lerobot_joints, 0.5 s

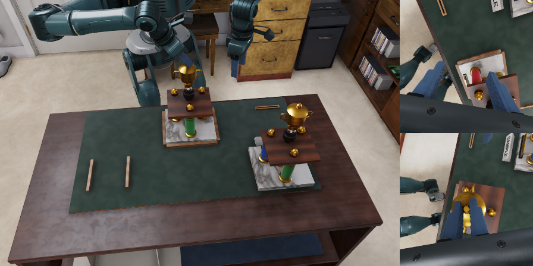R joints 107 50 -92 104 -60 72 -36, 448 -119 319, 3 52 -86, 100 -4 1, 12. L joints 117 14 -116 80 -60 79 92, 498 48 263, -1 1 -100, 57 -82 -1, 65. Torso joints 404. Base. Camera 1184 -499 925, -57 33 -76, 51 86 -1
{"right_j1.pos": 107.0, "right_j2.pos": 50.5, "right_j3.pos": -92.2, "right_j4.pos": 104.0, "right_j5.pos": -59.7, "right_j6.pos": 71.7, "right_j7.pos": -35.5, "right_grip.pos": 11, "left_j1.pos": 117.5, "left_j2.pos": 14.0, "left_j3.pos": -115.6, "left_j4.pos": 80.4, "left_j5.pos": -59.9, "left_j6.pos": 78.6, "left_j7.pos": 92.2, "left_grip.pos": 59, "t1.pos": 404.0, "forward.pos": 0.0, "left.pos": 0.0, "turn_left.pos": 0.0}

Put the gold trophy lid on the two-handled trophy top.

{"right_j1.pos": 107.0, "right_j2.pos": 50.5, "right_j3.pos": -91.9, "right_j4.pos": 103.8, "right_j5.pos": -59.5, "right_j6.pos": 72.0, "right_j7.pos": -35.6, "right_grip.pos": 20, "left_j1.pos": 117.5, "left_j2.pos": 14.7, "left_j3.pos": -115.7, "left_j4.pos": 80.4, "left_j5.pos": -60.1, "left_j6.pos": 78.8, "left_j7.pos": 91.5, "left_grip.pos": 64, "t1.pos": 403.6, "forward.pos": 0.0, "left.pos": 0.0, "turn_left.pos": 0.0}
